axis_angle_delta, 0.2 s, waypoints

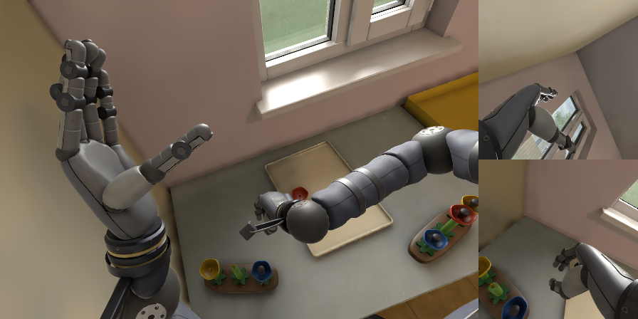R 457 61 177, 6 23 -97, 96 -27 0, 23, tips 16 29 123, 24 67 125, 6 67 124, -10 40 66, -22 39 59. L 401 172 682, 5 -80 60, -71 -45 -55, 96, tips 15 12 123, 21 -106 124, 4 -106 125, -13 -107 122, -28 -104 102. Camera 193 171 811, 59 -20 -78, -50 -85 -17

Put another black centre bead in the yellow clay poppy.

right position: -0.3 -4.5 -3.1; rotation: -0.89 0.36 -0.28 0.6; gripper: 2.9; thumb: -0.1 -0.5 0.0; index: 0.0 0.2 0.1; middle: 0.0 0.2 0.1; ring: 0.0 0.0 0.0; little: 0.0 0.0 0.1
left position: 0.0 -0.1 0.0; rotation: 0.02 0.09 1.00 0.1
